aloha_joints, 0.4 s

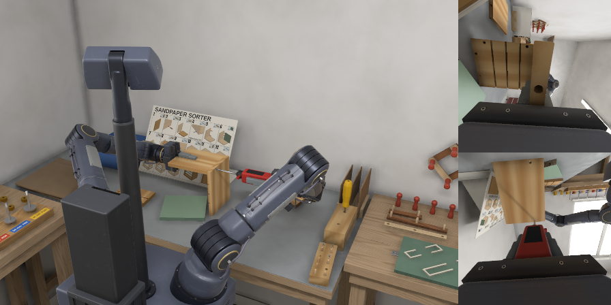R joints 25 47 13 86 56 82 47, 514 -117 185, -1 100 -1, -100 -1 -1, 42. L joints 41 58 39 76 37 77 -28, 545 142 180, -1 -100 2, 1 2 100, 15. Torso joints 465. Base. Camera -900 -705 1019, 81 39 -43, 43 -90 0
[0.714, 1.016, 0.684, 1.321, 0.641, 1.352, -0.485, 0.13, 0.442, 0.820, 0.222, 1.506, 0.983, 1.437, 0.823, 0.38, 0.465, 0.000, 0.000, 0.000]

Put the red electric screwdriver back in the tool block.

[0.696, 0.998, 0.687, 1.367, 0.648, 1.289, -0.490, 0.00, 0.413, 0.814, 0.230, 1.539, 1.003, 1.384, 0.827, 0.29, 0.465, 0.000, 0.000, 0.000]
